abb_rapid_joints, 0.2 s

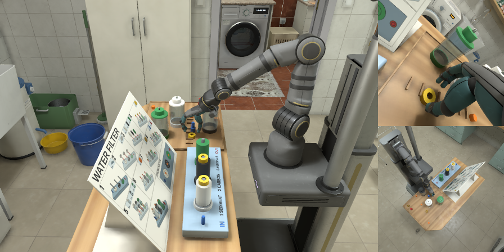R joints -32 -13 -41 136 -36 20 35, 419 -71 47, 0 0 -100, 96 -27 0, 41, tips 12 12 105, 20 66 105, 6 66 105. Torso joints 458. Base. Camera 408 883 684, 2 -84 -55, -100 -2 0
MoveAbsJ [-31.7,-12.8,-41.0,136.2,-35.6,19.5,34.7], vmax, fine, tool0;
g_MoveTo 41.2;
Set_thumb [12.3,12.5,104.6];
Set_index [20.3,66.2,105.4];
Set_middle [5.7,66.3,104.8];
Set_torso [458.2];
Set_base [0.0,0.0,0.0];

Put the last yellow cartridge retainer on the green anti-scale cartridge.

MoveAbsJ [-31.2,-11.4,-40.7,137.1,-36.2,17.5,36.0], vmax, fine, tool0;
Set_thumb [12.4,12.1,104.6];
Set_index [20.3,66.4,105.4];
Set_middle [5.3,66.5,104.8];
Set_base [0.0,-0.1,0.0];
